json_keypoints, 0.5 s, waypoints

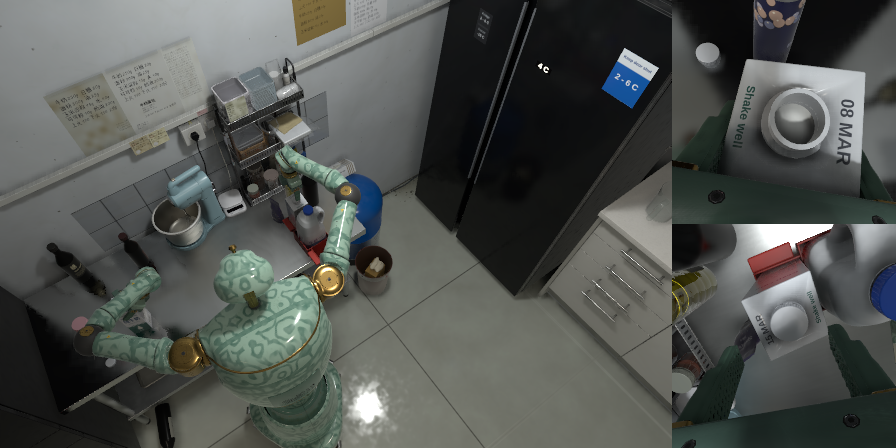R 560 -355 264, 0 0 -100, -100 5 0, 70. L 478 421 157, 14 66 -74, 98 -20 1, 69. Base. Camera -548 31 1771, 49 -25 -84, -50 -86 -3
{"right": {"points": [559.9, -354.1, 383.8, 605.0, -356.9, 263.9, 515.5, -352.3, 263.6]}, "left": {"points": [461.3, 341.6, 245.5, 521.6, 412.1, 157.4, 434.9, 430.0, 156.9]}, "base": [0.0, 0.0, 0.000]}

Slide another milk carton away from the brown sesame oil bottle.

{"right": {"points": [559.4, -354.4, 384.0, 604.6, -357.2, 264.2, 515.1, -352.7, 263.9]}, "left": {"points": [460.6, 341.5, 247.9, 518.8, 412.3, 159.9, 436.6, 429.3, 159.2]}}
